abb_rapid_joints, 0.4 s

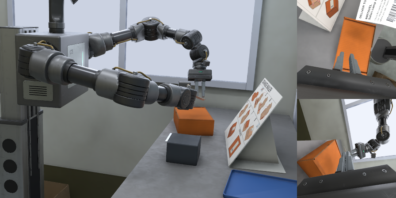R joints 82 20 -98 82 -2 33 -12, 572 99 185, -11 98 -13, -1 13 99, 0. L joints 113 34 -124 73 -52 39 57, 652 284 150, 9 -41 -91, -99 -16 -2, 18. Torso joints 690. Base. Camera 628 -1455 500, -13 97 -22, 99 14 4
T_ROB_R: MoveAbsJ [82.0,20.3,-97.7,82.5,-1.8,32.9,-12.0], vmax, fine, tool0;
T_ROB_R: g_MoveTo 0.0;
T_ROB_L: MoveAbsJ [112.6,34.5,-123.8,72.7,-52.2,38.6,56.7], vmax, fine, tool0;
T_ROB_L: g_MoveTo 17.8;
Set_torso [689.9];
Set_base [0.0,0.0,0.0];

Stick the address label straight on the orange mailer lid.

T_ROB_R: MoveAbsJ [78.1,7.5,-98.5,65.7,-1.6,38.9,-15.0], vmax, fine, tool0;
T_ROB_R: g_MoveTo 0.4;
T_ROB_L: MoveAbsJ [112.6,34.5,-123.8,72.8,-52.2,38.5,56.8], vmax, fine, tool0;
Set_base [-0.1,0.0,0.0];
